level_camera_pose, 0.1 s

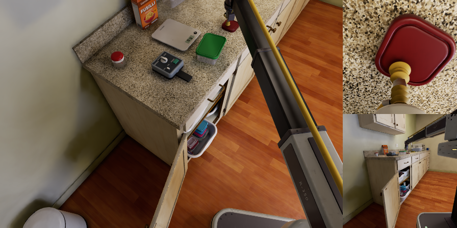R 243 815 1001, 0 100 0, 100 0 7, 0. Camera 1612, -6 87 50, 100 7 0
R561704500500600500600500507000

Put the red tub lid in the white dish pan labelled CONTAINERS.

R561706500500600500600500507000
